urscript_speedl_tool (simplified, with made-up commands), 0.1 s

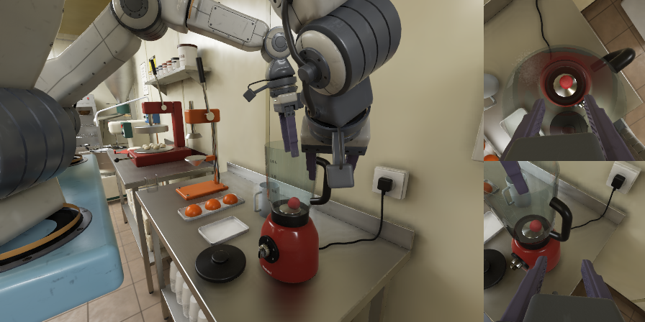R 153 126 371, 26 71 66, 93 0 -36, 44. L 123 114 544, 17 99 1, 7 0 -100, 50. Camera 1357, -1 25 97, 100 2 0

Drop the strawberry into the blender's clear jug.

right: speedl(in_tool([0.000, 0.000, 0.000, 0.00, 0.00, 0.00]), a=5)
right: rq_move(116)
left: speedl(in_tool([-0.060, -0.006, -0.179, 0.00, 0.00, 0.00]), a=5)
left: rq_move(97)
